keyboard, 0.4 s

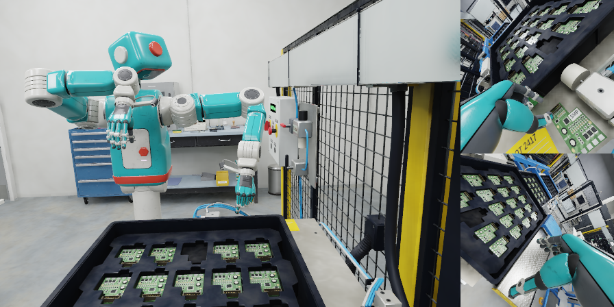R -251 120 738, 0 100 0, 2 0 -100, 63, tips 10 -8 81, 14 69 82, 3 70 83, -8 70 80, -19 69 68. L 9 321 801, -21 97 8, 0 -9 100, 9, tips 10 -17 82, 10 -44 83, 4 -29 49, -7 -26 44, -14 -25 39. Camera 389, -1 21 98, 100 3 0

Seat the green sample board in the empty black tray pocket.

L> d4 f25 s8 x1 thumb 0 3 2 index 0 -10 3 middle 0 0 1 ring 0 0 1
